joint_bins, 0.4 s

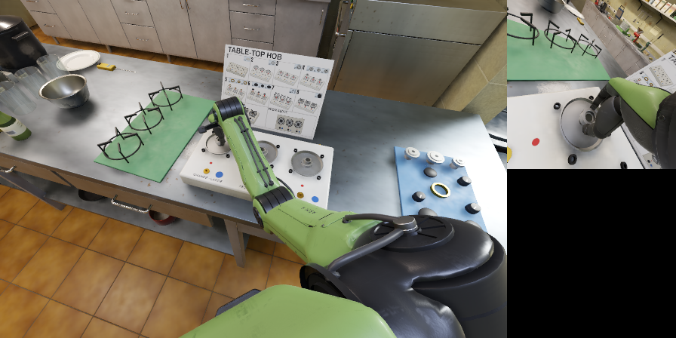R joints 35 1 78 -76 1, 664 -160 95, 0 0 -100, 100 -2 0, 18, tips 14 24 124, 15 70 125, 6 45 63, -10 44 56. Torso joints 807. Base. Head -26 54. Camera 115 -32 672, 52 -25 -81, -44 -90 0

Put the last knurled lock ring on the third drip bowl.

126 128 126 132 128 9 128 128 128 128 128 128 128 128 128 128 128 128 128 128 128 128 128 128
